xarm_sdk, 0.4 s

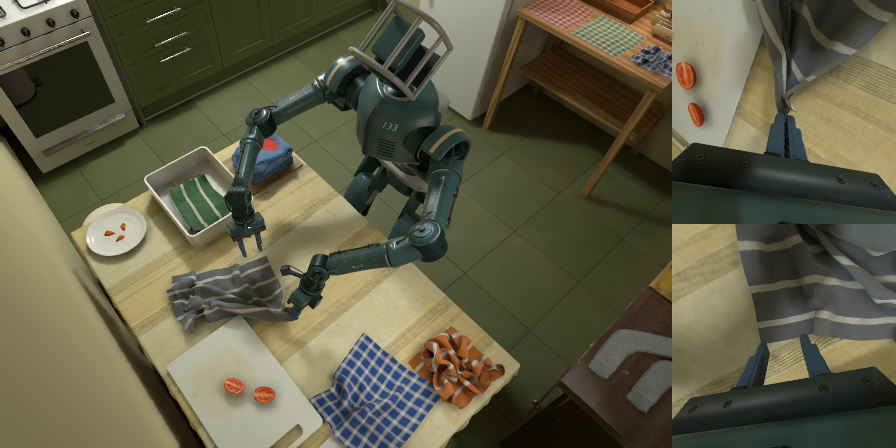R 584 -52 824, 12 28 -95, 98 -20 7, 44. L 608 218 827, 42 -6 -91, -89 -23 -39, 3. Base. Camera 924 774 2180, -37 -44 -82, -77 64 1
right.set_servo_cartesian([584.3, -52.1, 824.3, 176.0, -17.5, 79.9])
right.set_gripper_position(337)
left.set_servo_cartesian([607.8, 217.8, 827.3, -156.5, -8.7, -79.2])
left.set_gripper_position(20)
base.move(0.0, 0.0, 0.0)

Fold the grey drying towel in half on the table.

right.set_servo_cartesian([568.3, -33.1, 802.0, 177.1, -16.6, 74.1])
left.set_servo_cartesian([607.7, 217.8, 827.2, -156.5, -8.7, -79.2])
left.set_gripper_position(22)
